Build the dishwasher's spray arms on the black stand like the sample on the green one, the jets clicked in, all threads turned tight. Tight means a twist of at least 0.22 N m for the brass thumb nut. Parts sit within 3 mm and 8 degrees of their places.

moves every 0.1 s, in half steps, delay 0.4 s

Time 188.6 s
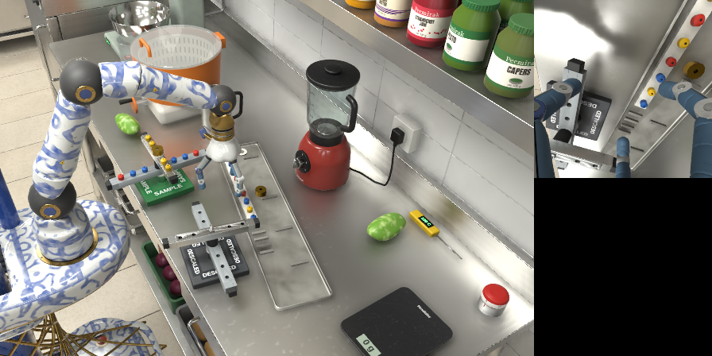C541 R477744529501600493598500520095t500440647i545526647m453527647e405654506

R517532624504456502500t500512494i490494493m510494491
R517532621504458502500t500512490i491495496m509495495
R515530613506462500500t500512488i492495499m509495499
R514528603504464499500t500511491i495497499m509494499
R514526587504470499500t500509495i495497500m505497500
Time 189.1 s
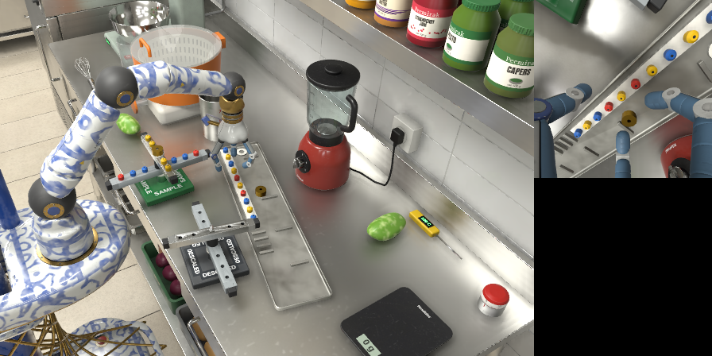C541 R482752561500600496583502556061t500453647i529517636m470518638e420665518

R512526570503476500500t500507498i495498500m504497500
R507528544503484500500t500505499i496498500
R503528521t500505500m502499500
R501518504501498499500t500506500
Rt500505500
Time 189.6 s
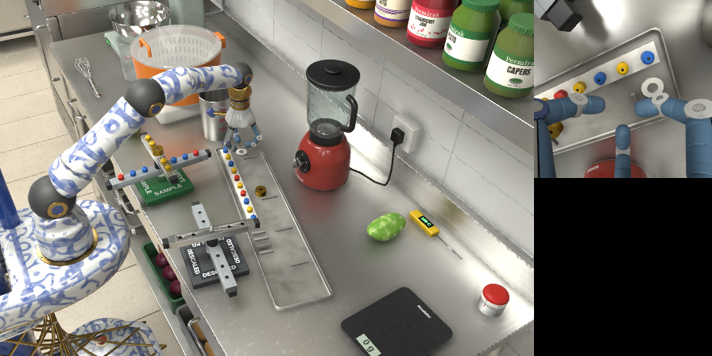C541 R486759589500600499560501580031t500471633i519511633m482510633e430682534

Rt500502500
Rt500501499i497498498m503498498
Rt500502500i501500500m501500500
Rt500502499i498498498m503499498
R503500500t500502501i501501501m499501501
